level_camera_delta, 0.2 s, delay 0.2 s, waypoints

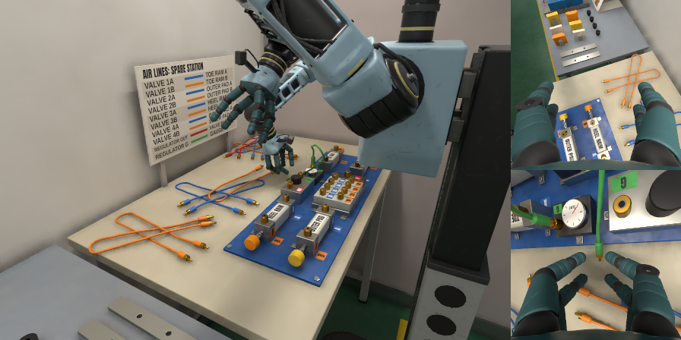R 95 435 1012, 42 90 14, -51 36 -78, 26, tips 18 -21 131, 19 21 131, -19 21 131, -19 -21 131. L -39 181 643, -50 77 -41, -64 0 77, 112, tips 19 66 131, 19 -66 131, -19 -66 131, -19 66 131. Base. Camera 495, -1 40 92, 100 2 0

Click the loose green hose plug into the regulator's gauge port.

R508524498504487512500i500500500m500500500r500500500 L501500500500500500500 B500500500
